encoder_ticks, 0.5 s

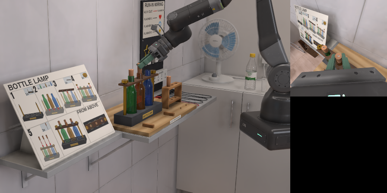R joints 26 26 91 49 23 119, 592 -233 249, 77 -5 -63, -7 -100 -1, 19. Torso joints 470. Camera 1042 1489 586, -26 -93 -26, -97 26 2
2343,2339,3079,2611,2307,3397,19,470

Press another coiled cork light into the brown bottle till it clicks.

2347,2351,3085,2647,2300,3356,0,470
